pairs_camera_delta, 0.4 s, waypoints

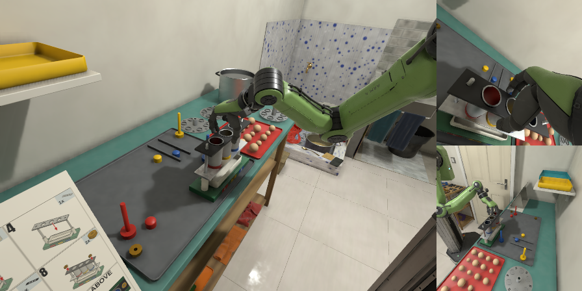R 19 -36 709, -5 74 67, -75 -47 46, 59, tips 16 8 124, 24 83 125, 6 82 125, -10 40 66. Base. Camera 545, 7 -83 -55

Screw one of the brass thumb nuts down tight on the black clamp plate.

position x=+1 y=-2 z=-1 rotation rx=+0.4 ry=+0.1 rz=+0.0 grip=-3 thumb thumb_x=-1 thumb_y=+2 thumb_z=+1 index index_x=+0 index_y=+0 index_z=+0 middle middle_x=+0 middle_y=+0 middle_z=+0 ring ring_x=+0 ring_y=+0 ring_z=+0 | base forward=+0 left=+0 turn_left=+0.0
